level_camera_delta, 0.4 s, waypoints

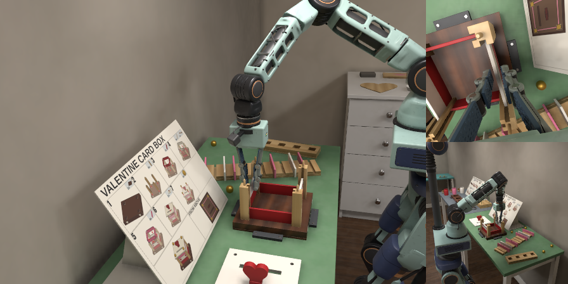R 76 545 944, 1 100 0, -95 1 31, 18. Base. Camera 1464, -2 40 92, 100 6 0

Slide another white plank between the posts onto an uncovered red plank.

R490436530500495500500 B500500500
